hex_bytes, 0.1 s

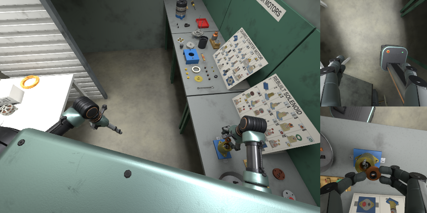R 379 732 210, 2 100 3, -26 -2 97, 25, tips 0 -23 130, 12 18 131, -12 19 131. L -288 681 255, 0 100 0, 97 0 -25, 126, tips 0 75 145, 12 -74 147, -12 -74 147. Base. Camera 1660, 0 86 50, 100 0 0

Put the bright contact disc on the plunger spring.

7ED7A780180C7F27FFEBA800800800800800800800800800800800800800800800000800800800800800800800800800800800800
